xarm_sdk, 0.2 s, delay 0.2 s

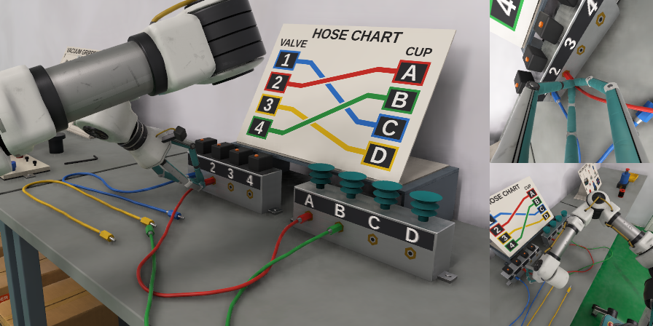R 682 19 866, 79 1 -61, -61 -1 -79, 0, tips 0 2 197, 5 7 200, -6 4 200. Base. Camera -21 -803 1230, 69 67 -29, 70 -71 1
arm.set_servo_cartesian([682.2, 19.2, 865.7, -127.7, 0.1, -89.0])
arm.set_gripper_position(0)
arm.move_thumb(0.0, 2.2, 197.2)
arm.move_index(4.5, 7.2, 200.2)
arm.move_middle(-6.3, 4.5, 199.9)
base.move(0.0, 0.0, 0.0)

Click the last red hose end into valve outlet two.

arm.set_servo_cartesian([689.5, 17.6, 866.4, -126.8, 0.1, -89.4])
arm.set_gripper_position(392)
arm.move_thumb(0.0, 37.5, 177.0)
arm.move_index(-45.1, -25.6, 163.6)
arm.move_middle(44.1, -25.7, 164.4)
base.move(0.2, -0.1, 0.0)
